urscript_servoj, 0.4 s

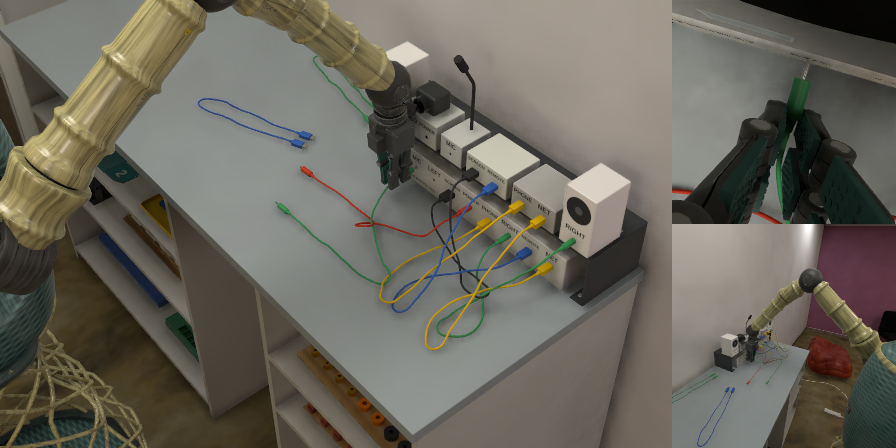R joints 133 5 -3 93 -1 -35 0, 825 -291 904, 8 0 -100, -7 -100 0, 10. Torso joints 613. Base. Camera -214 -1402 2202, 45 57 -68, 76 -65 -4
servoj([2.3146, 0.0795, -0.0518, 1.6281, -0.0180, -0.6050, -0.0078])
rq_move(232)
set_torso([0.613])
set_base([0.000, 0.000, 0.0000])

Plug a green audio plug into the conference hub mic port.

servoj([2.3105, 0.0793, -0.0512, 1.6183, -0.0177, -0.6080, -0.0074])
rq_move(254)
set_base([0.000, 0.000, 0.0002])
